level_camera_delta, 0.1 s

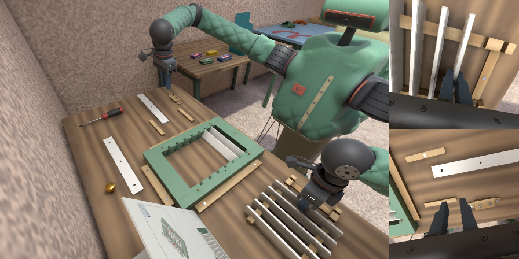R -113 374 712, 1 100 -1, -62 1 78, 22. L 330 495 237, 0 100 0, 79 0 62, 6. Camera 532, 2 67 75, 100 -3 0

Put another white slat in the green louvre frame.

R500500500 L500477500500500500494
